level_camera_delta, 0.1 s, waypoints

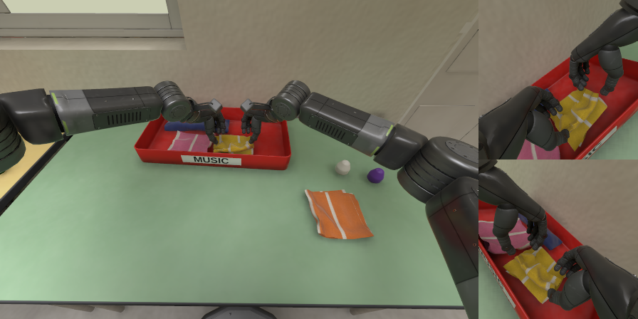R 31 424 502, -21 98 -1, -34 -6 94, 35, tips 14 22 124, 21 72 125, 4 72 125, -12 72 122, -28 74 109. L -70 424 499, 22 98 -1, -31 6 -95, 35, tips 15 -22 124, 21 -72 125, 4 -72 125, -13 -73 122, -27 -75 109. Base. Head 0 40. Camera 515, 0 73 68, 100 0 0

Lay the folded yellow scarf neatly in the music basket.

R503484500500500500501t500500500i500500500m500500500r500500500l500500500 L497484500499500500501t500500500i500500500m500500500r500500500l500500500 B501500500 E504500
